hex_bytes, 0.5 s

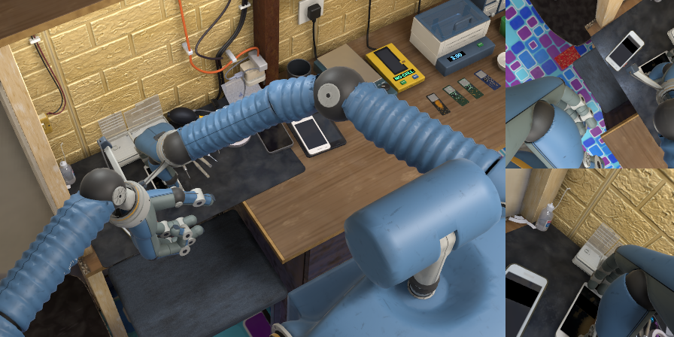R -274 1592 1128, 7 100 6, -56 -1 83, 105, tips 26 11 198, 37 142 200, 7 144 200, -22 140 194. L -150 1335 842, 77 47 43, 41 -88 23, 58, tips 26 -33 198, 42 -117 200, 11 -116 200, -18 -64 107. Camera 1626, -2 81 58, 100 2 0

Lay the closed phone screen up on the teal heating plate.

7F67F880880B85580B38A7FB6FC7F58018817F17FF84C8067FF8628008008007FF8008008009FF800800800800800800800800800800800800
